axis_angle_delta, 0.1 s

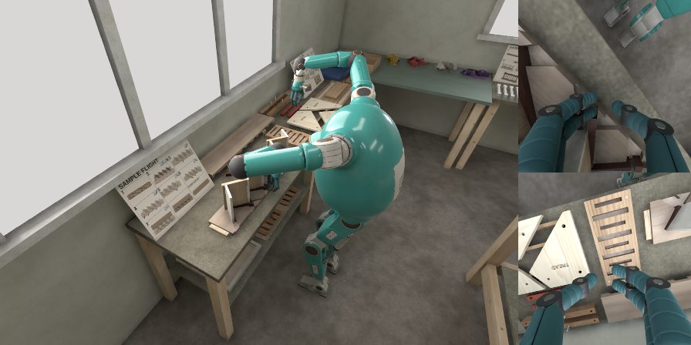R 451 -397 239, 0 0 -100, 19 98 0, 20, tips 0 -19 145, 12 18 147, -12 18 146. L 318 135 34, 5 5 -100, -74 67 0, 20, tips 0 19 145, 12 -19 147, -12 -18 147. Base. Camera -183 1094 1064, 39 -65 -65, -86 -51 -1

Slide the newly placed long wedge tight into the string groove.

right position: 0.0 0.0 0.0; gripper: 2.0; thumb: 0.0 0.0 0.0; index: 0.0 0.0 0.0; middle: 0.0 0.0 0.0
left position: 0.6 0.7 -0.1; rotation: 0.71 -0.70 -0.07 0.1; gripper: 2.0; thumb: 0.0 0.0 0.0; index: 0.0 0.0 0.1; middle: 0.0 0.0 0.0
